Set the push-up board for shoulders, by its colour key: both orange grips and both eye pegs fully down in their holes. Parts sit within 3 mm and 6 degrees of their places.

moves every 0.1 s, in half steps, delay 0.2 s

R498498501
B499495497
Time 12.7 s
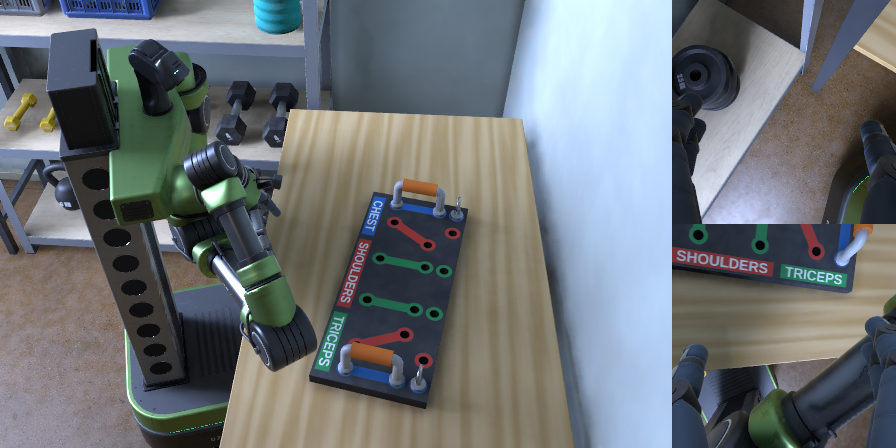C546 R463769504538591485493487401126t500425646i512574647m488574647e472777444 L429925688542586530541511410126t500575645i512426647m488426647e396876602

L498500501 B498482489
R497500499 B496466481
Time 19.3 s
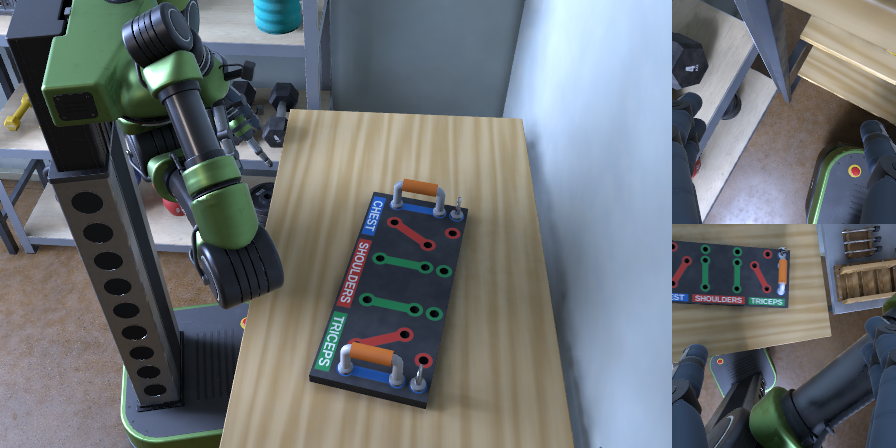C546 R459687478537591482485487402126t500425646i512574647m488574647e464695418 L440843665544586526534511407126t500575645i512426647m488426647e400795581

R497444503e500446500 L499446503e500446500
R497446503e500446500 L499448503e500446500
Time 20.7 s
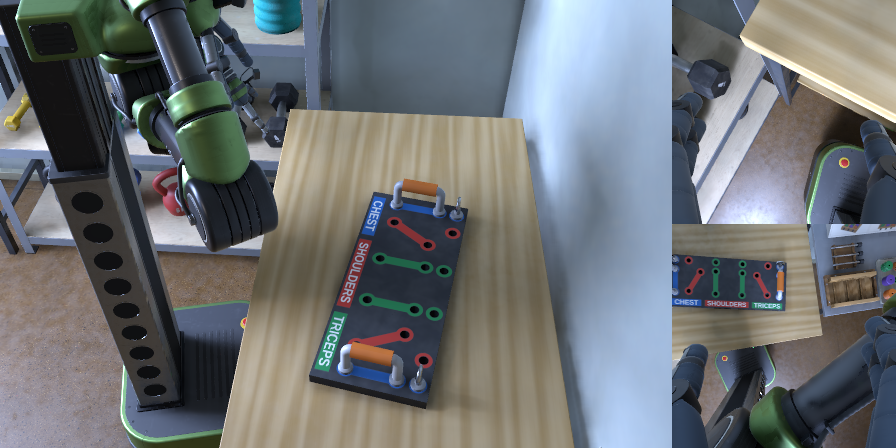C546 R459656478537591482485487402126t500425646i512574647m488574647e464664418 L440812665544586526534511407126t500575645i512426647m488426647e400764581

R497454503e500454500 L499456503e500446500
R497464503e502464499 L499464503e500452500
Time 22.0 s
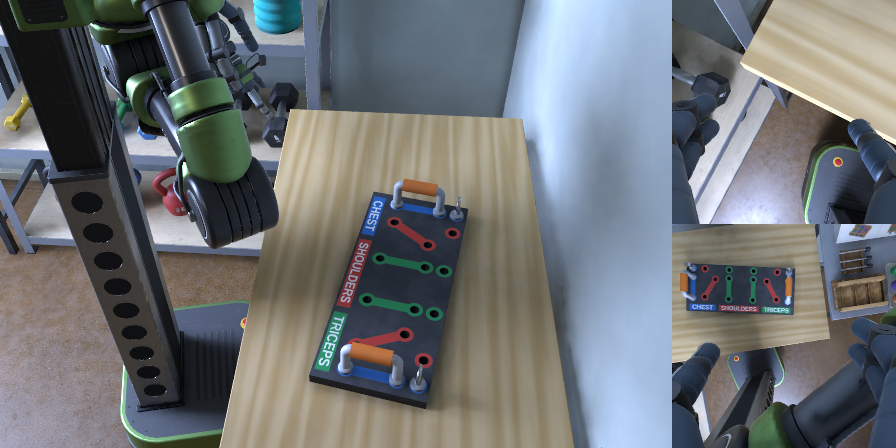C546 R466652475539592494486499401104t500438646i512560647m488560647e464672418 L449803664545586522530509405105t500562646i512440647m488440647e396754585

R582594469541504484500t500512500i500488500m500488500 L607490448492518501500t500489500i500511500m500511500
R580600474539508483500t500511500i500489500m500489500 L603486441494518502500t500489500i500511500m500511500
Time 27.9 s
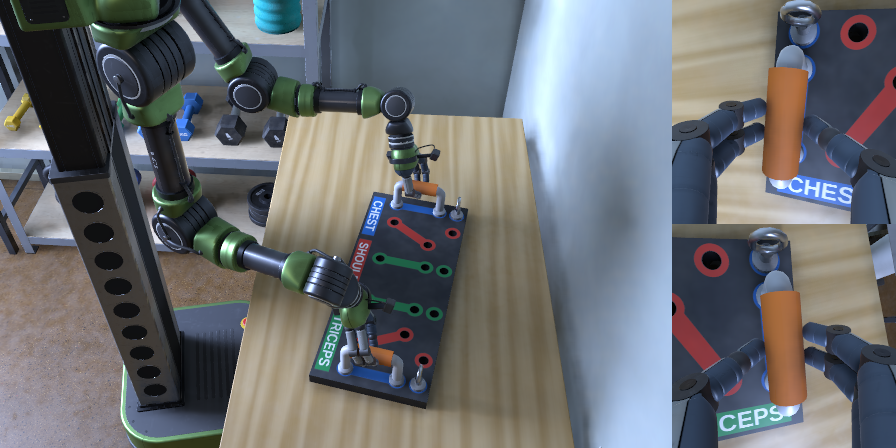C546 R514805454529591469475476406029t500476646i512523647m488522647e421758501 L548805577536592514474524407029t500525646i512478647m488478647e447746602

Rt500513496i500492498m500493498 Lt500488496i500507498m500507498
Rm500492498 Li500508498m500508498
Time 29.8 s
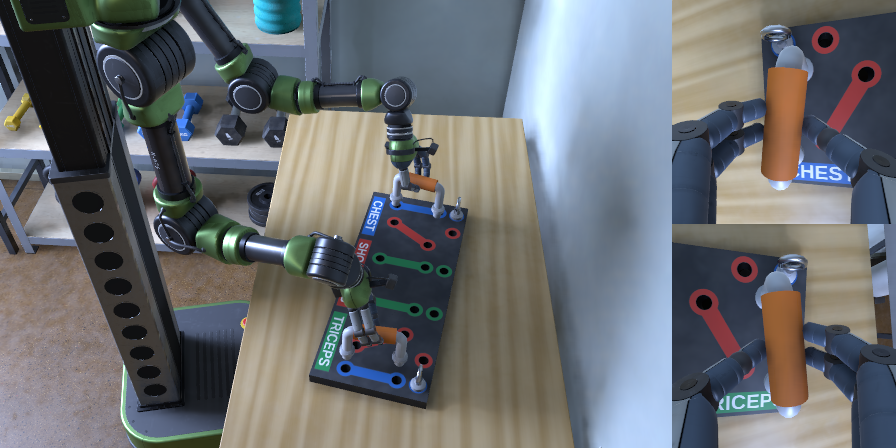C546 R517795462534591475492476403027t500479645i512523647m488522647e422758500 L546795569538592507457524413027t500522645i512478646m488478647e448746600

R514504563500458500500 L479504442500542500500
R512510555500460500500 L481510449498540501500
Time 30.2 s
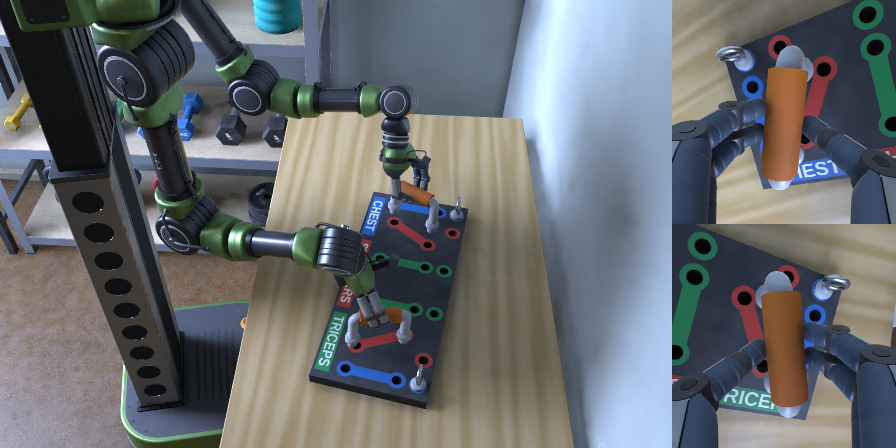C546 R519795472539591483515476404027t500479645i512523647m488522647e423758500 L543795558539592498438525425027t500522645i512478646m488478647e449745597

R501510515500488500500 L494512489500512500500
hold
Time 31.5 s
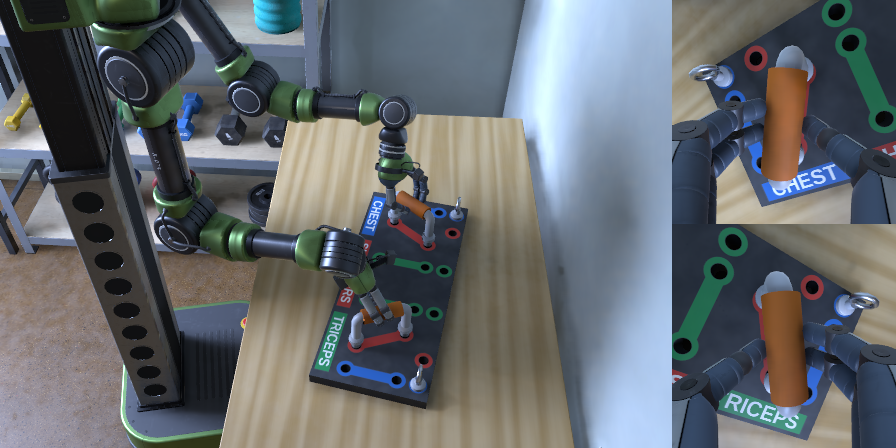C546 R520800476543589486524474406027t500479645i512523647m488522647e421758500 L542799555540591494431526432027t500522645i512478646m488478647e448745596

R498528501 L498530501
R496520501499500498500 L498520501
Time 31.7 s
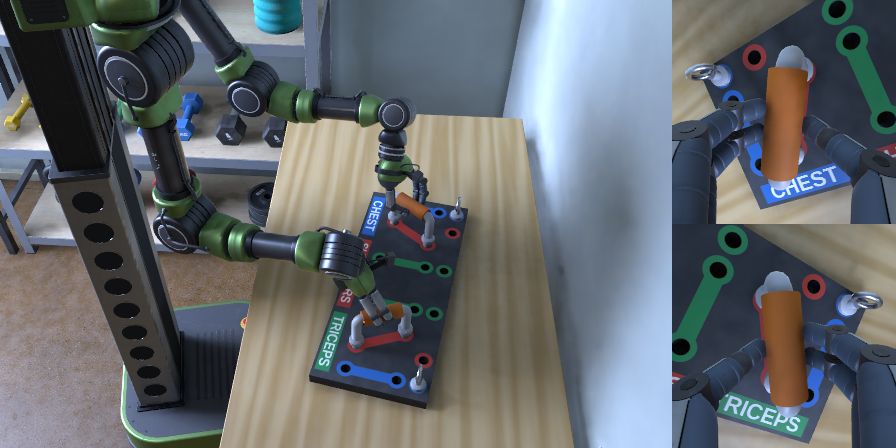C546 R520802476543589486524474406027t500479645i512523647m488522647e421758501 L542801555540591494431526432027t500522645i512478646m488478647e448745596

L496510501
hold
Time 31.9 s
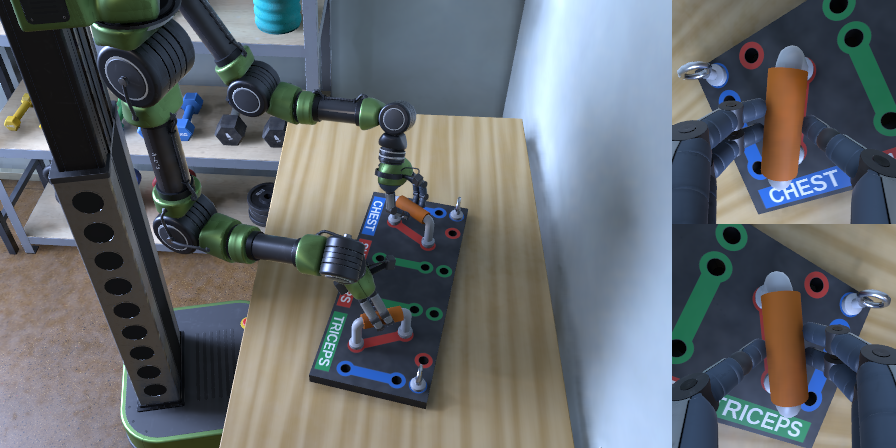C546 R520805476543589486524474407027t500479645i512523647m488522647e421758501 L542804555540591494431526432027t500522645i512478646m488478647e449745596

hold
hold
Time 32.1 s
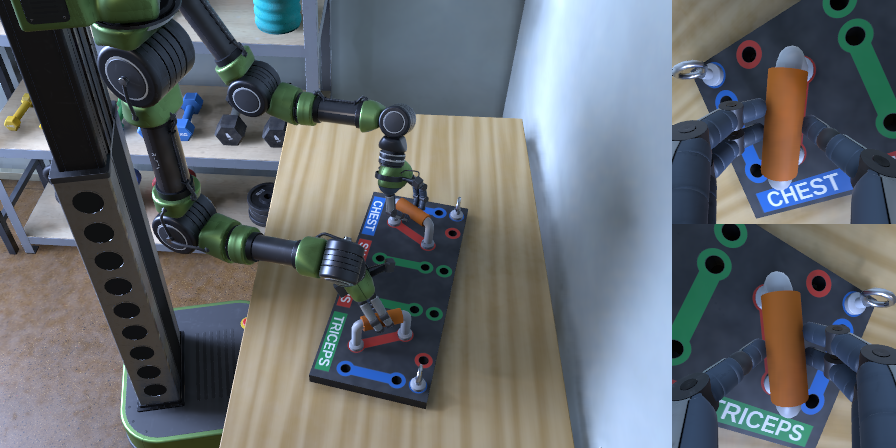C546 R520806476544589486524474407027t500479645i512523647m488522647e420758501 L542805555540591494431526432027t500522645i512478646m488478647e449745596

R499500503t500507498i500493498m500493498 Lt500493498i500507498m500507498
Rt500502499i500498499m500498499 Lt500498499i500502499m500502499
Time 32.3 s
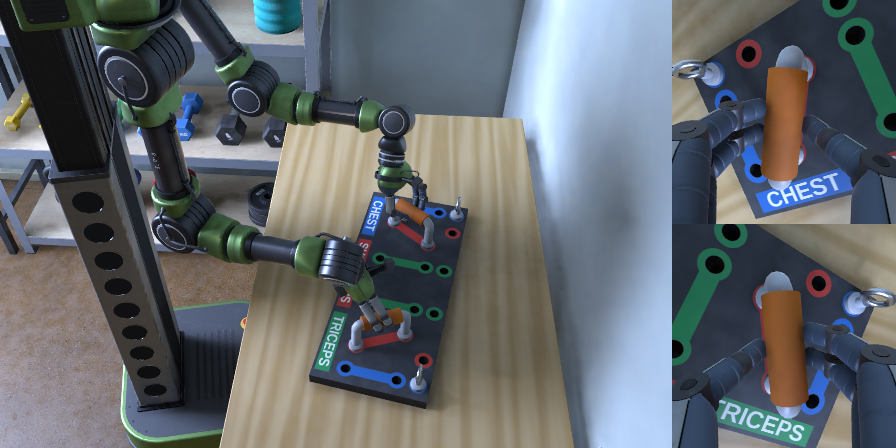C546 R520806476544589486524474407029t500478645i512524647m488523647e420758501 L542805555541591494431526432029t500523645i512477647m488477647e448745596

Rt500499500i500501500m500501500 Lt500501500i500499500m500499500
Rt500498500i500502500m500502500 Lt500502500i500498500m500498500
Rt500497500i500503500m500503500 Lt500503500i500497500m500497500
Rt500496500i500504500m500504500 Lt500504500i500496500m500496500
R498498501t500494500i500505500m500504500 Lt500505500i500495500m500495500
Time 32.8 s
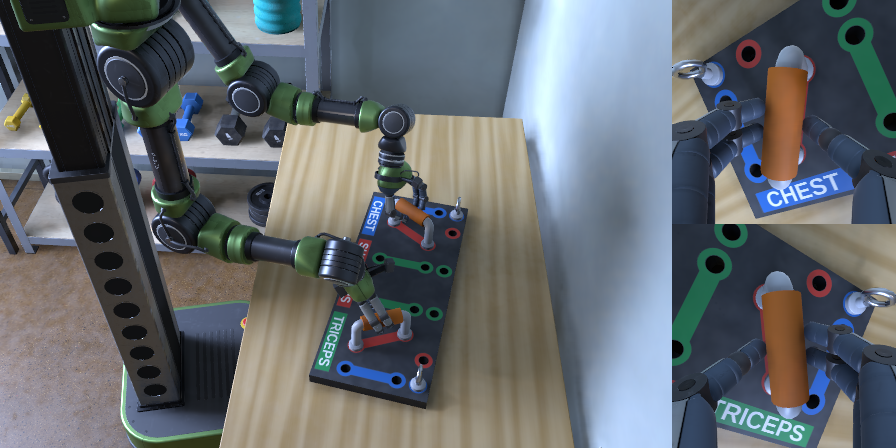C546 R520806476544589486524474407032t500476645i512525647m488525647e420758501 L542805555540591494431526432032t500525645i512476647m488476647e448745596

Ri500503500m500503500
Ri500501500 Lt500502501i500498500m500498500
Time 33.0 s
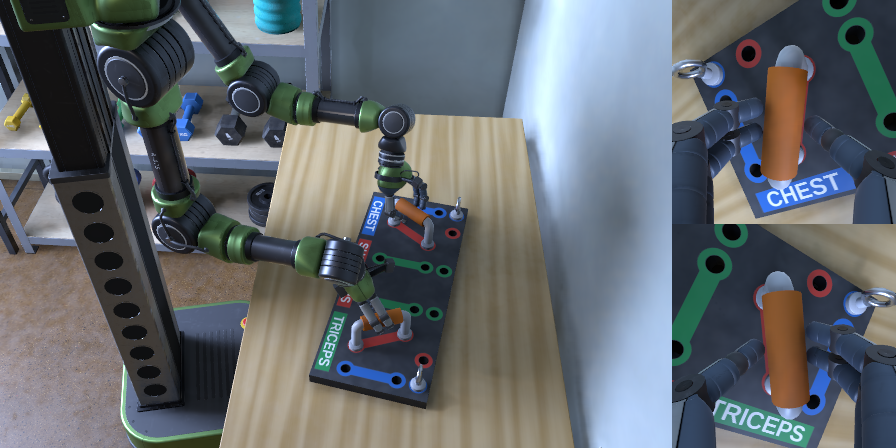C546 R520806476544589486524474407037t500473645i512528647m488527647e420758501 L542805555540591494431526432037t500527645i512473647m488473647e448745596

hold
R498496501 L498496501
R498482501 L498484501
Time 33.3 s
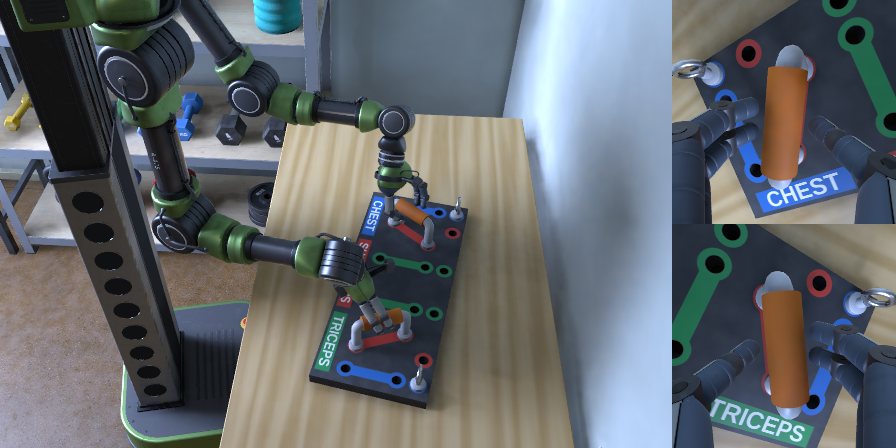C546 R520806476544589486524474407041t500470645i512529647m488529647e420758501 L542805555540591494431526432041t500530646i512471647m488471647e448745596

R498466501 L501466502t500501500
R498446501500502500500 L501448502500498500500
R500436500502506499500 L501440504498494501500
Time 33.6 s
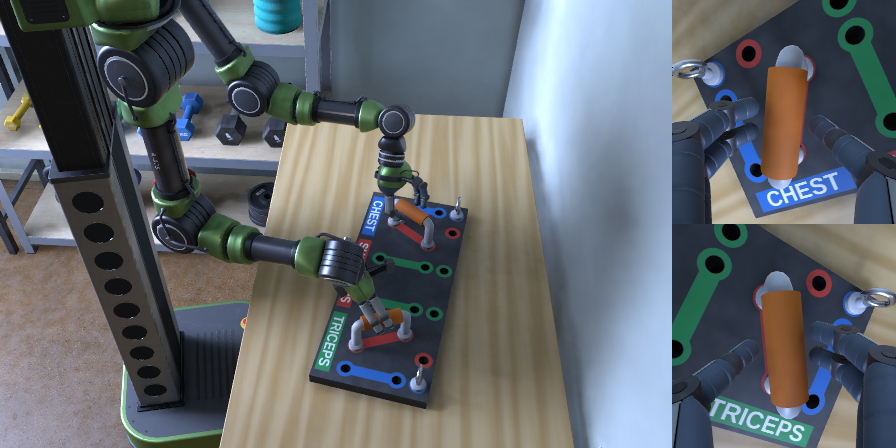C546 R520805476544589486524474407041t500470645i512529647m488529647e421758501 L542804555541591494431526432041t500530646i512471647m488471647e448745596

R501442497508516499500 L501446504492482502500
R503456495514530498500 L504458505487470504500
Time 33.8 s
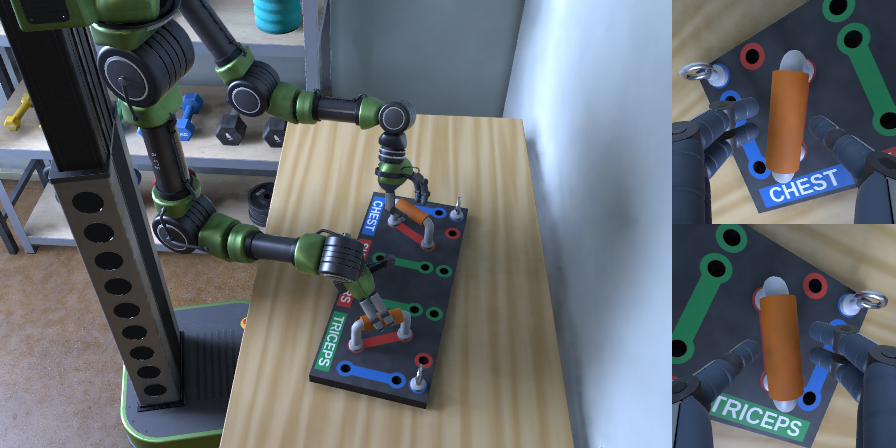C546 R520800476544589486524474406041t500470645i512529647m488529647e421758501 L542800555541591494432526432042t500530646i512471647m488471647e449745596

R504468492518540498500 L506472506483460506500
R504476492520546498500 L509480508481454506500
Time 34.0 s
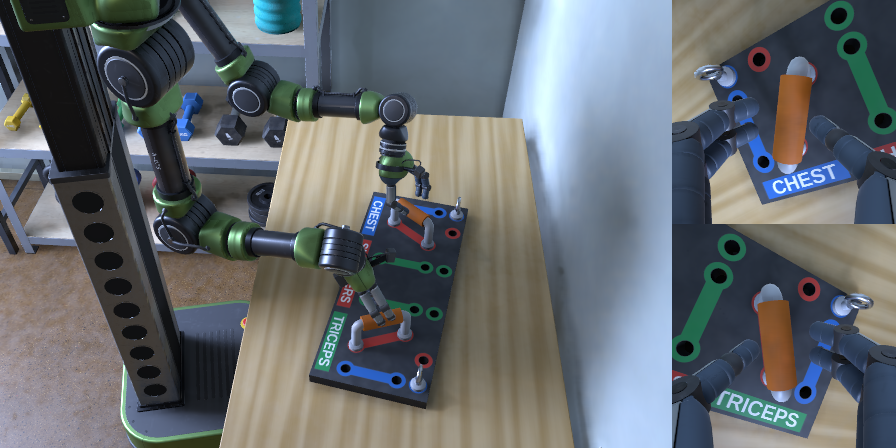C546 R520796475543589486519476405041t500470645i512529647m488529647e422758500 L542795555540591494435524428042t500530646i512471647m488471647e448745596

R505480490522546497500 L511484509479452507500
R508484487522546497500 L514486510479452507500
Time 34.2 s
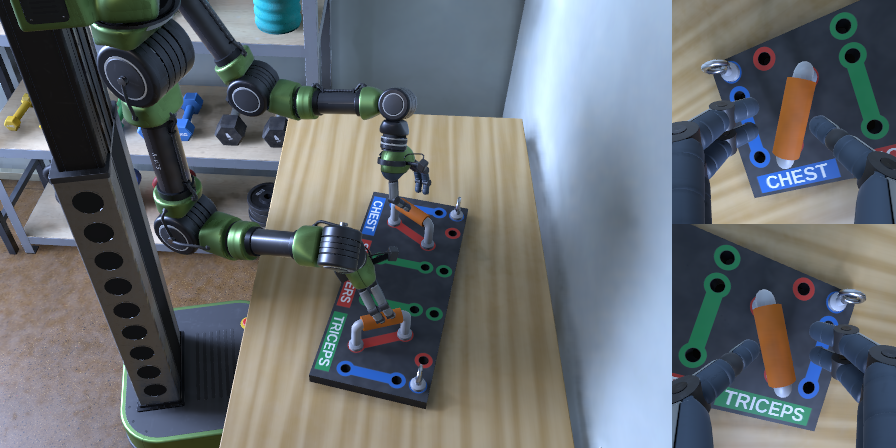C546 R521793475542590486508481402041t500470645i512529647m488529647e422758500 L543793556539592495443519420042t500530646i512471647m488471647e448746597

R509486482522546497500 L516488511479454507500
R512490479522548497500 L519490513479454507500
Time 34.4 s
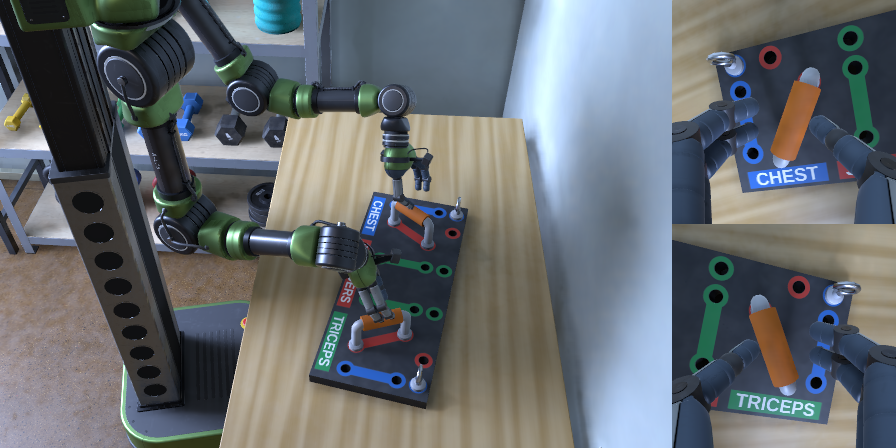C546 R521792474541590486495487401041t500470645i512529647m488529647e421758500 L544792556538592495455514412042t500530646i512471647m488471647e448746598

R513492477522548495500 L523494513481454506500
R515494476520548496500t500504500i500495500m500496500 L526496515481452506500t500495500i500504500m500504500
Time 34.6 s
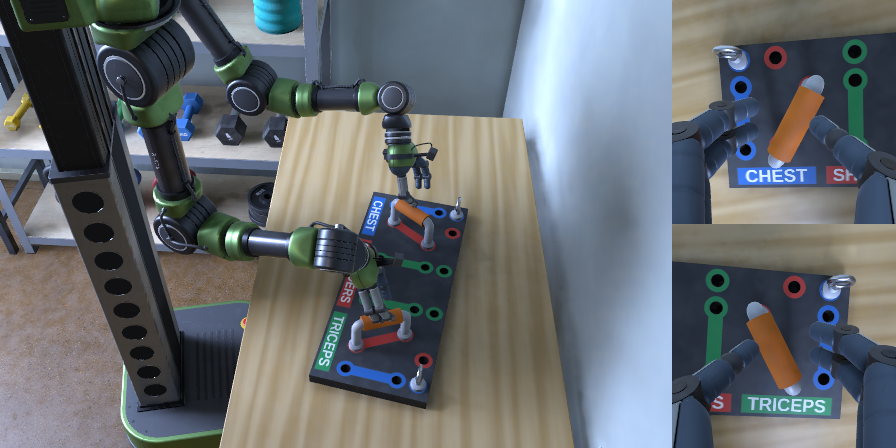C546 R522791472539591487482493402041t500470645i512529647m488529647e422758500 L546791557537593494466508406042t500530646i512471647m488471647e447746599

R515496474520546496500m500495500 L528498516481452506500i500505500m500505500
R516498472522546497500t500504500i500494500m500495500 L530498520479452507500t500494500i500505500m500505500
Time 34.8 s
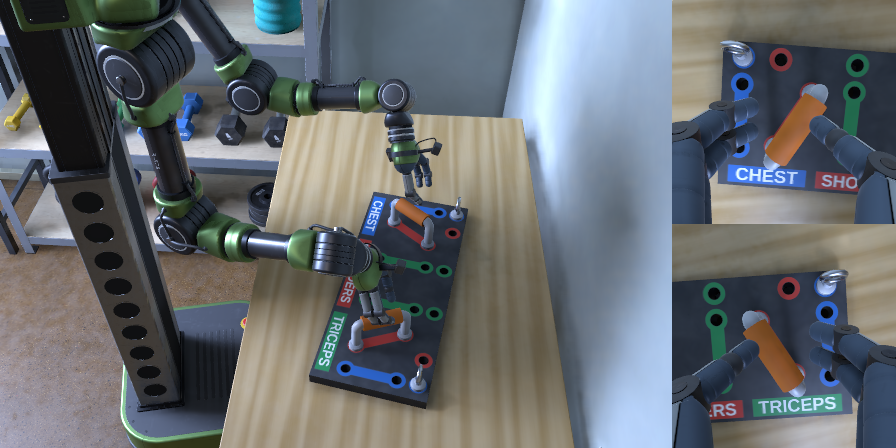C546 R524791470538591487468500405041t500470645i512529647m488529647e422758500 L548791558536593494479502402042t500530646i512471647m488471647e448746599

R519500467522546497500t500501500i500499500m500499500 L532500521479454507500t500498500i500501500m500501500
R520502466522546497500t500504499i500496499m500497499 L534502520479454507500t500494498i500504499m500504499
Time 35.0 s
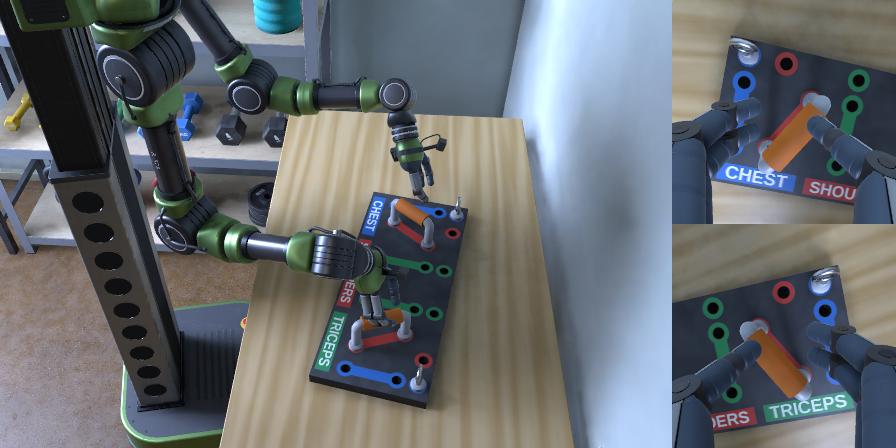C546 R525790468537592487456505410035t500474645i512525647m488525647e422758500 L550791559535594494493496400035t500526646i512475647m488475647e448746600

R520504464520548498500t500502500i500498500m500498500 L536506520481454506500t500497499i500502499m500502499
R520506464520548498500t500502499i500497499m500497499 L537506522481452506500t500494498i500504499m500505499
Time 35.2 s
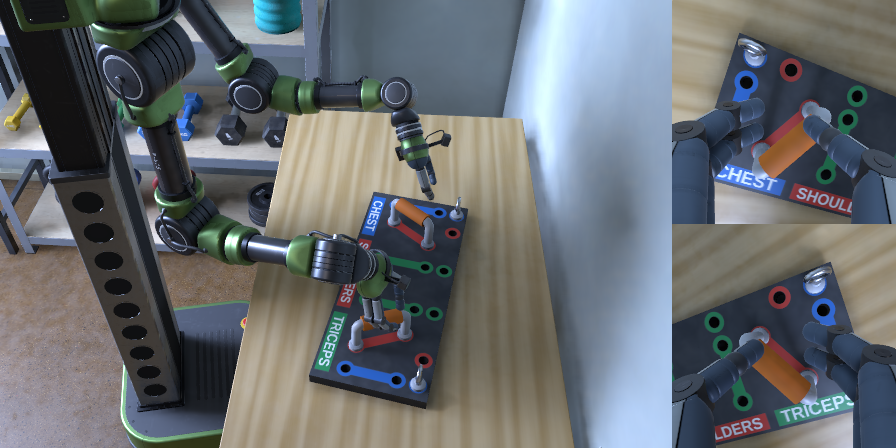C546 R527791465536592489445511417032t500475645i512524647m488524647e423758499 L553791561534594493506490401032t500525646i512476647m488476647e449746601

R522508463520548496500t500506499i500494499m500494499 L539508523480452504500t500501501i500500501m500501501
R524508463522546495500t500501500i500499500m500499500 L539510523480452504500t500498500i500501500m500501500
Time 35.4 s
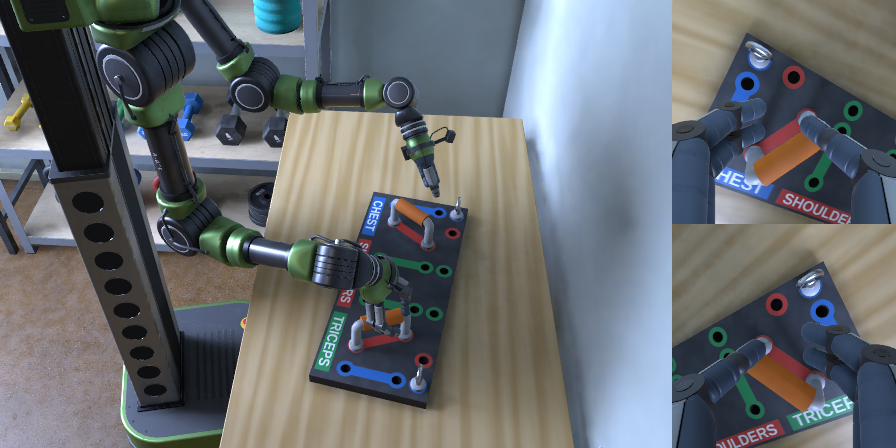C546 R528791462535593489435516426029t500477645i512522646m488523646e424758498 L556792562532594492519485403027t500522645i512478646m488478646e450745601

R522512463522546495500t500504499i500497499m500497499 L539512523481454506500t500503501i500499501m500499501
R521514462520546498500t500497501i500503501m500503501 L537514522481454506500
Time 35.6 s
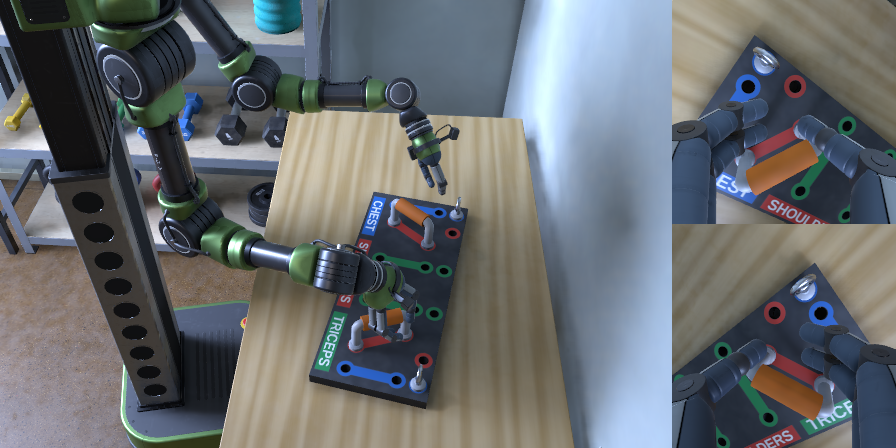C546 R530792459535593490425521437023t500479644i512519646m488520646e425758498 L559792564532594491532480407025t500521645i512478646m488479646e451745601

R520516464520546498500 L535516522481454506500
R519518467520548498500 L534518520481452506500
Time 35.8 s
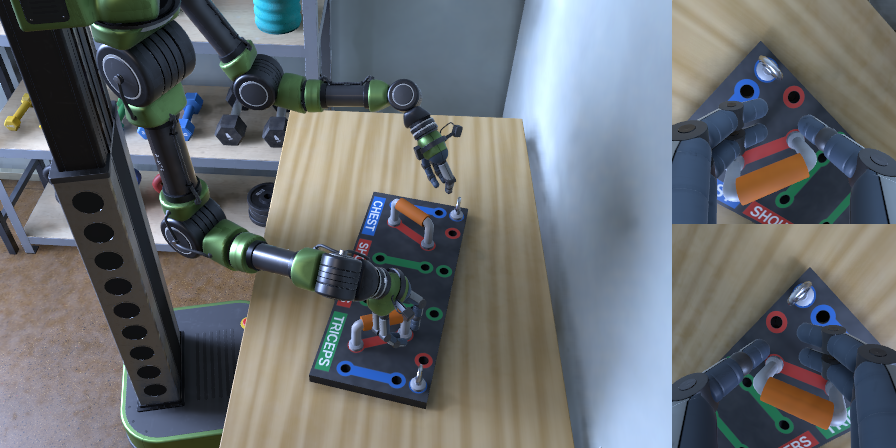C546 R532793456534594492418525448022t500480644i512519646m488519646e427758497 L563794566531594490544476414026t500521645i512478646m488479646e452744602

R518520471520548496500 L530520520481452506500
R515522474520548496500 L526522517481452506500
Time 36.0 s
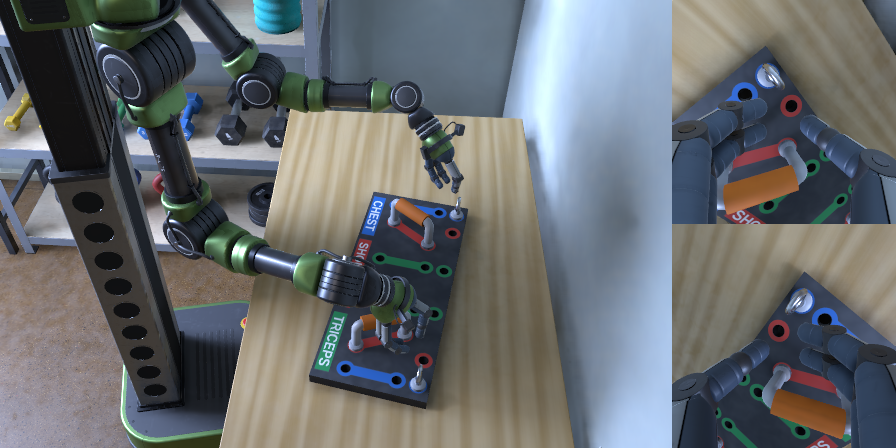C546 R534795453534594493412528461027t500478645i512521647m488522646e428758496 L566795567531595489556473422028t500523645i512477647m488478647e453743602

R512524479520546496500 L521526514480452504500
R509526482520546498500 L518526511480454504500
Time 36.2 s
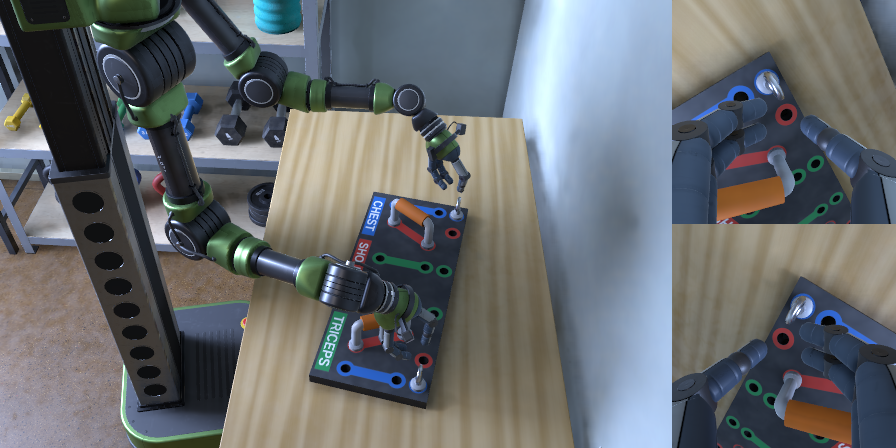C546 R536797450533594494408531475028t500477645i512522647m488522647e428757496 L568797569530595488566470432028t500523645i512477647m488478647e455742602

R505524488518540496500 L511524509482460504500
R502520493514532498500 L506518504487468504500
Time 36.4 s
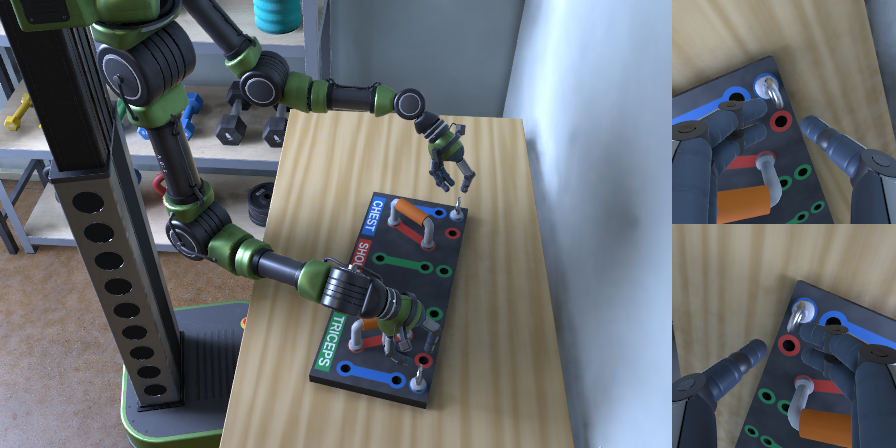C546 R537799449533594495406533489028t500477645i512522647m488522647e429757496 L570799570530594487576468443028t500523645i512477647m488478647e455742601

R499512498510520497500 L501512504492480502500
L499506503496490501500
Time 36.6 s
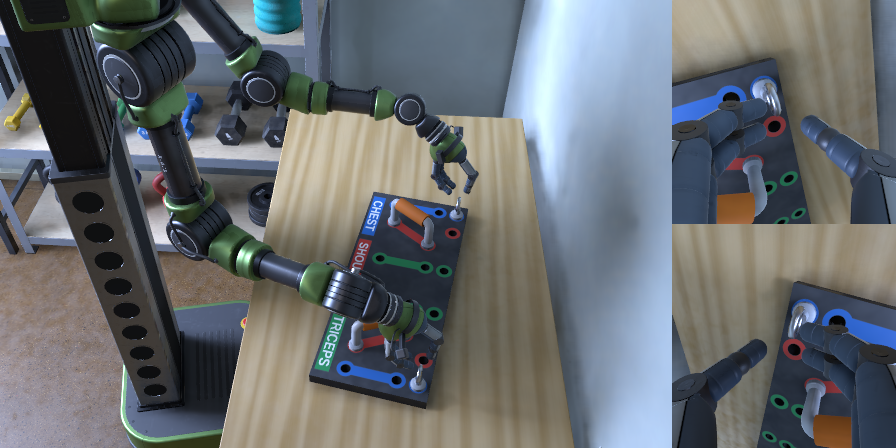C546 R538801448534594496406534502028t500477645i512522647m488522647e429757496 L572801570531594486582466453028t500523645i512477647m488478647e455742601

hold
L496498501
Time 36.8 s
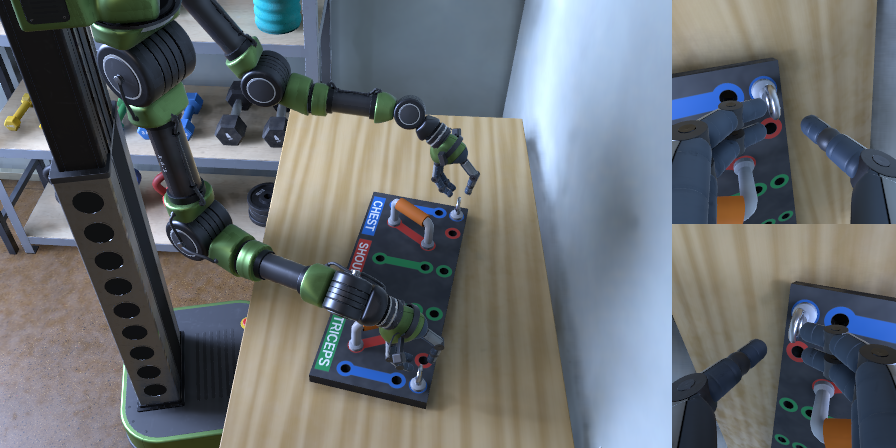C546 R538802447534594497406534508028t500477645i512522647m488522647e428757496 L572802571531594486585466459028t500523645i512477647m488478647e455742601

hold
hold
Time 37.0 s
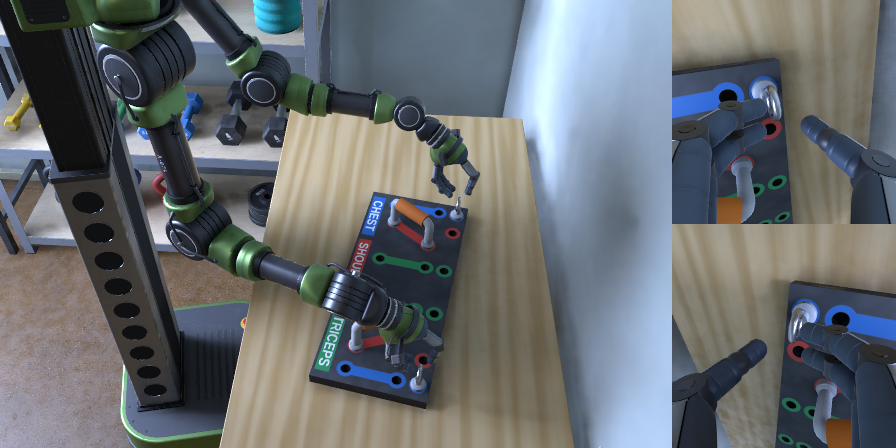C546 R538802447534594497406534509028t500477645i512522647m488522647e428757496 L572803571531594485585466460028t500523645i512477647m488478647e455742601

R498510501 L498510501
R500524500498500501500 L500524500
R500540500 L500538500
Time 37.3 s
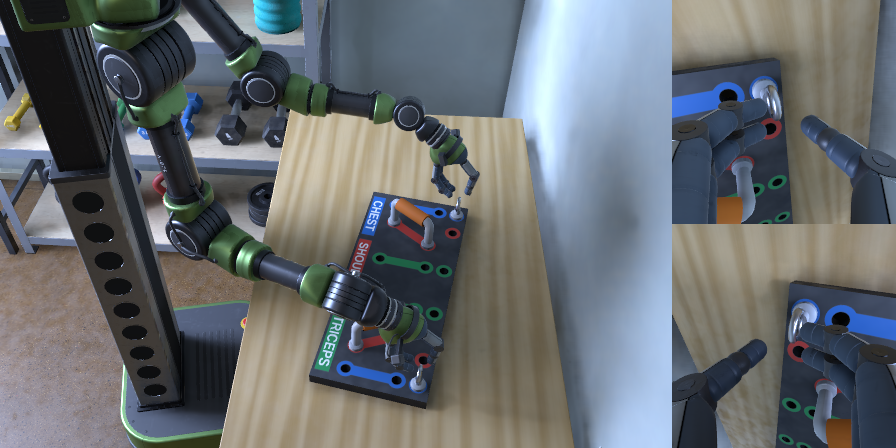C546 R538802447534594497406534509028t500477645i512522647m488522647e428757496 L572803571531594485585466460028t500523645i512477647m488478647e455742601

R500548500 L498548501
R499554503 L498552501
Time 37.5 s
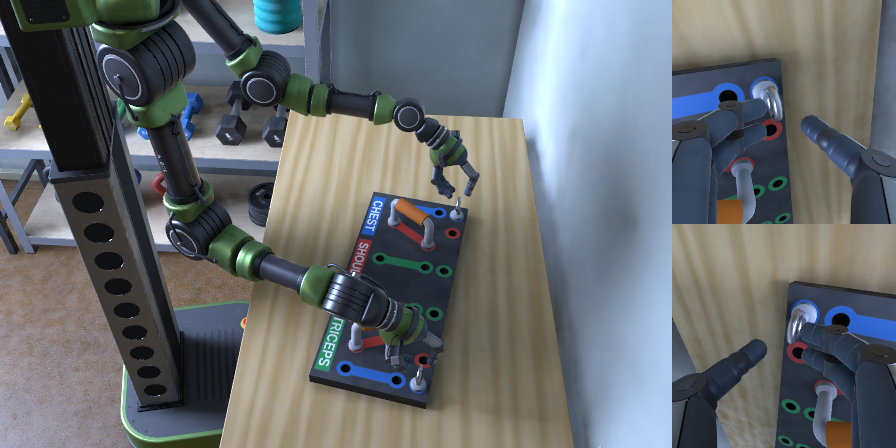C546 R538805447534594497406534509028t500477645i512522647m488522647e429757496 L572805570531594485585466460028t500523645i512477647m488478647e456741601

R499554503t500503500i500496500m500496500 L498552501t500496501i500505500m500504500
R497544503t500504500m500495500 L496542501t500498499i500503499m500503499
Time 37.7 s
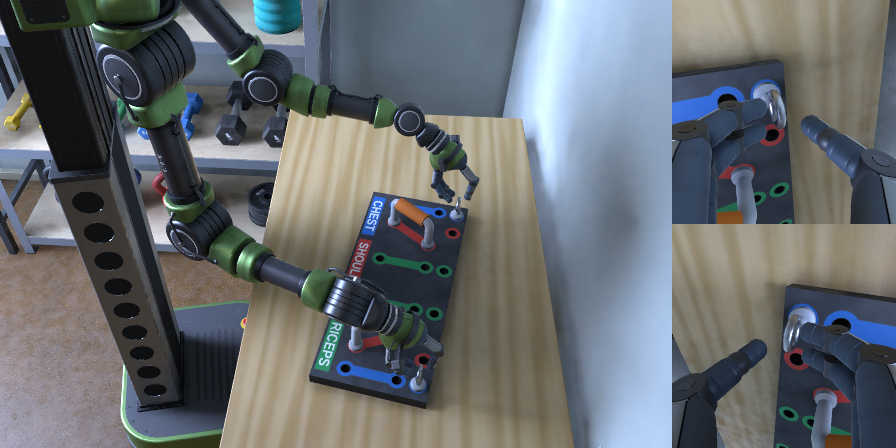C546 R538809447534594497406534509028t500477645i512522647m488522647e429757496 L572809570531594485585466460028t500523645i512477647m488478647e458740600

R498532501t500502500i500499500m500499500 L496532501t500494498i500506498m500506498
Rt500503499i500497499m500497499 L497516503499498498500t500498500i500501500m500502500
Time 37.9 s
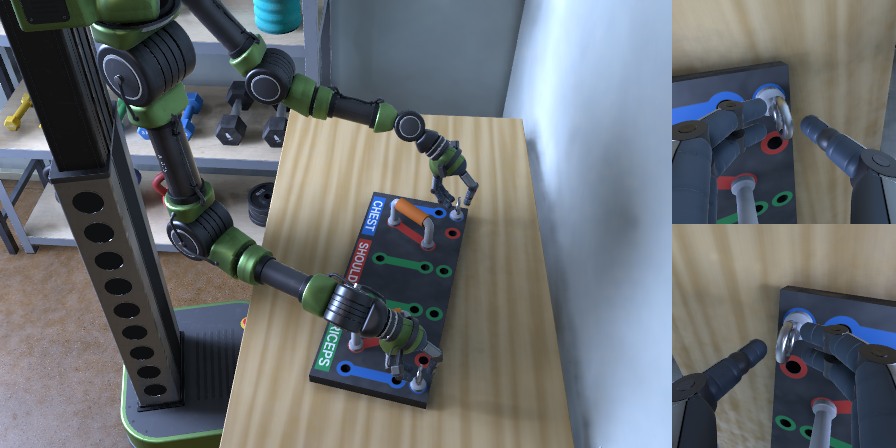C546 R538814447534594496406534509025t500478645i512520647m488521647e429757495 L572814570531594485585466460025t500521646i512480647m488480647e460739600

R498506501t500502500i500499500m500499500 Lt500495499i500503499m500503499
Rt500503499i500497499m500497499 Lt500493498i500505499m500505499
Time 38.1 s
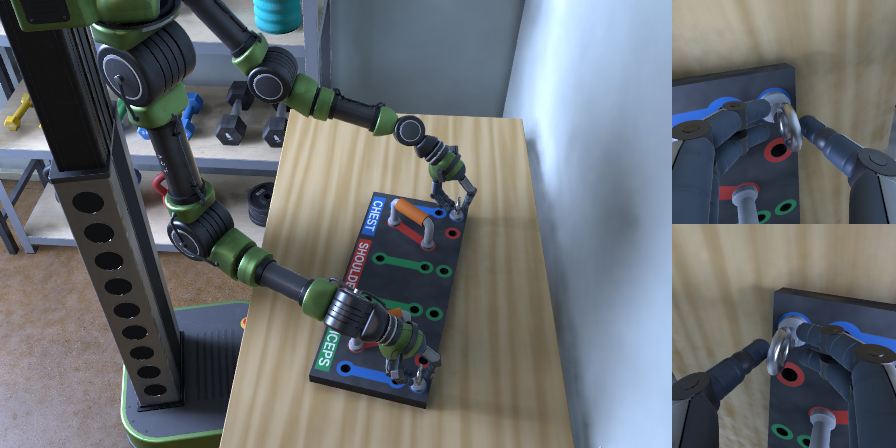C546 R538816447534594496406534509022t500480645i512519647m488519647e429757495 L572816570531594485585466460019t500519644i512482646m488482646e461738600

Rt500501501i500497500m500498500 L496498501500500500500t500501500i500500501m500500501
Rt500503501i500496500m500496500 Lt500499500i500501500m500502500
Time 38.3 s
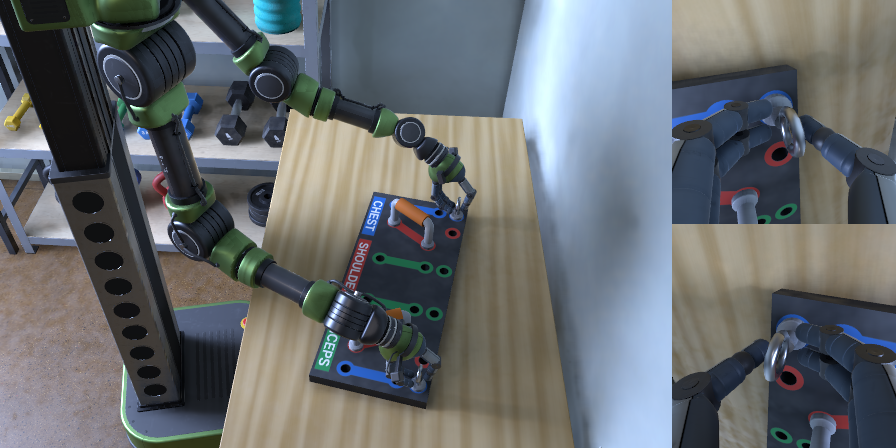C546 R538817447534594496406534509019t500481645i512518646m488518646e429757495 L572817570531594485585466460016t500517644i512483646m488484646e460738600

Rt500503501i500496501 Lt500500502i500502501m500503501
Rt500505500i500496500m500496500 Li500504501
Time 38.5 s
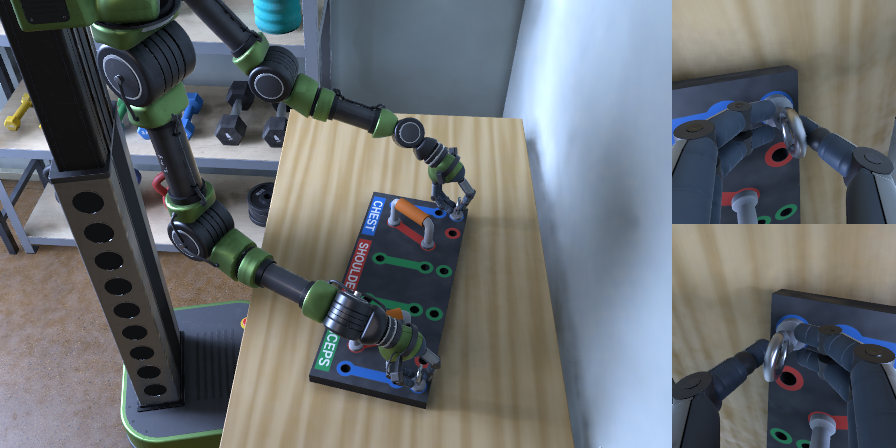C546 R538817447534594496406534509017t500482645i512516646m488516646e429757495 L572817570531594485585466460014t500515644i512484646m488485646e460738600

Rt500505500i500495500m500496500 Lt500498501m500504500
Rt500505500i500495500m500496500 Lt500496500i500505500m500505500
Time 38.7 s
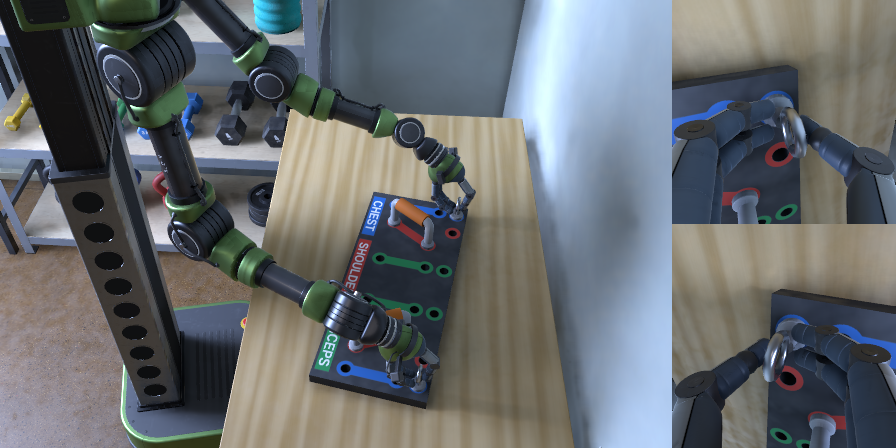C546 R538817447534594496406534509012t500485646i512514647m488514646e429757495 L572817570531594486585466460012t500515645i512485646m488486646e460738600

Rt500503500i500495500m500496500 Lt500496500i500506499
Rt500499500i500500499m500496501 Lt500501500i500506499m500504500
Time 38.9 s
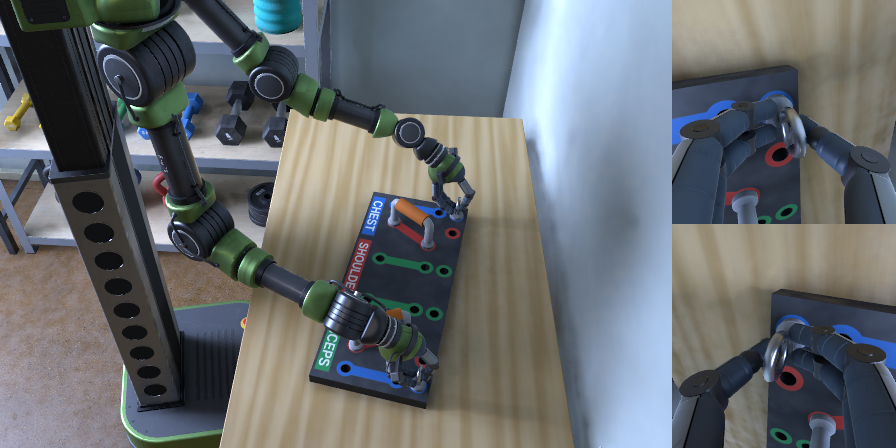C546 R538817447534594496406534509007t500487646i512511647m488512646e429757495 L572817570531594486585466460009t500514645i512487647m488489646e460738600

Rt500502499i500498499m500499500 Lt500498499i500502499m500501499
Rt500507497i500495498m500498498 Lt500493497i500504498m500503498
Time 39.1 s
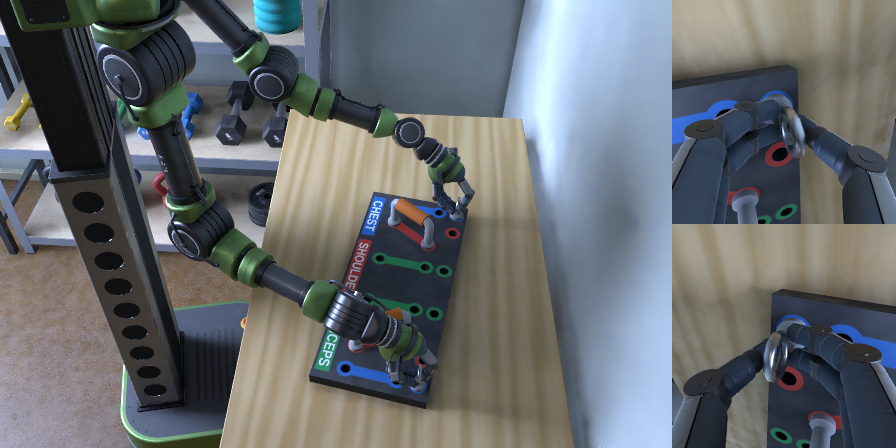C546 R538817447534594496406534509005t500488646i512510647m488510647e429757495 L572817570531594485585466460006t500513646i512489647m488491647e460738600

Rt500511496i500492497m500496497 Lt500488495i500506497m500505497
Rt500509497 Li500507497m500506498
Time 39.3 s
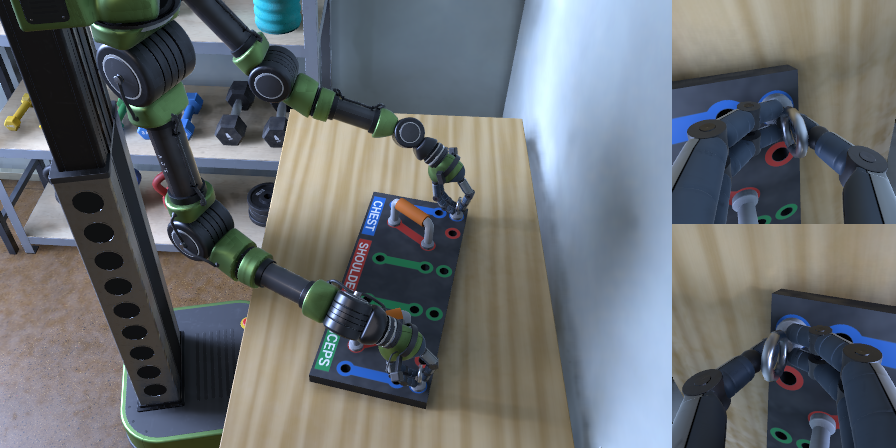C546 R538817447534594496406534509005t500488646i512510647m488510647e429757495 L572817570531594485585466460005t500513645i512490647m488491646e460738600

Rt500507497m500495498 Li500508496m500507497
Rm500494498 Lt500492497
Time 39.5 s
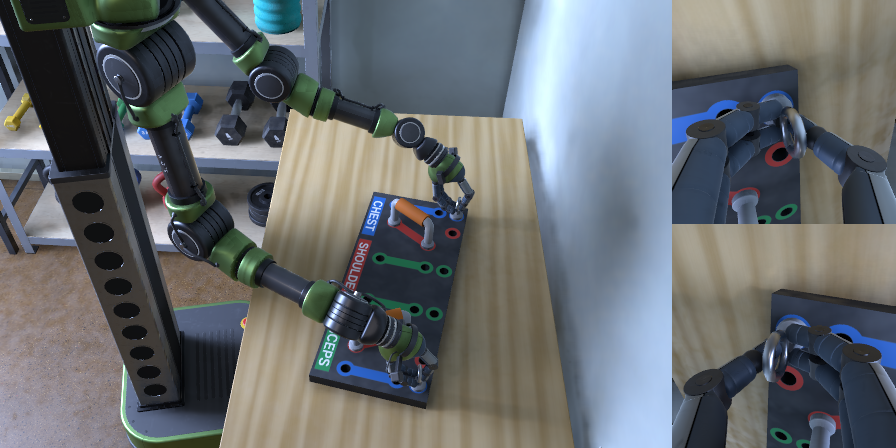C546 R538817447534594496406534509003t500490645i512510647m488510646e429757495 L572817570531594485585466460003t500511644i512490647m488491646e461738600

Li500508497
Rt500507497
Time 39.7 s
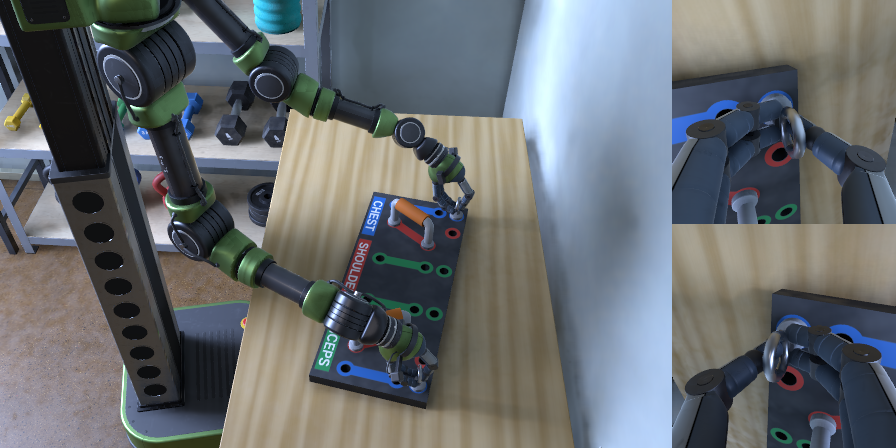C546 R538817447534594496406534509002t500490645i512510647m488510646e429757495 L572817570531594485585466460002t500510644i512490646m488492646e460738600

Ri500492497
hold
Rt500508497
Rm500494497
Rm500493497
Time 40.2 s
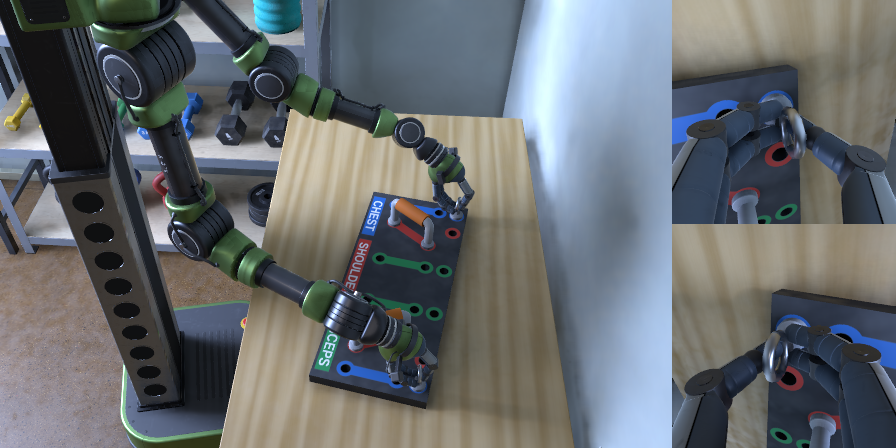C546 R538817447534594496406534509002t500490645i512509647m488510646e429757495 L572817570531594485585466460002t500510644i512491646m488492646e460738600

L496496501
hold
Rt500509496i500491497
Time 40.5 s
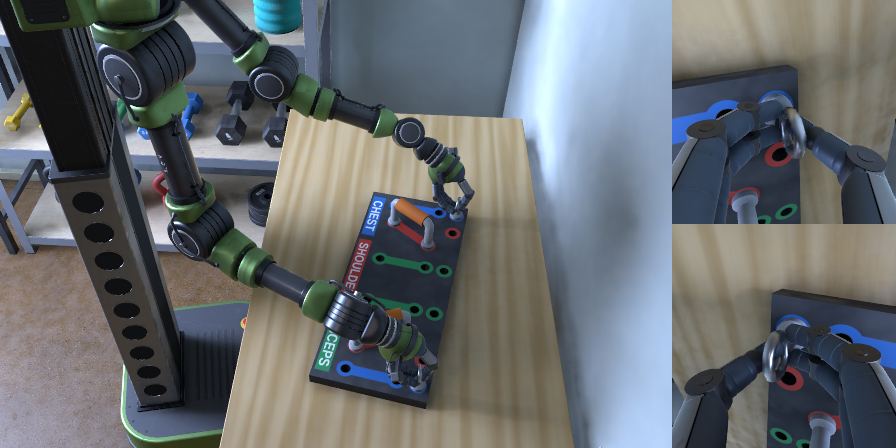C546 R538817447534594496406534509002t500490645i512509647m488510646e429757495 L572817570531594485585466460002t500510644i512491646m488492646e460738600

hold
Rm500493497
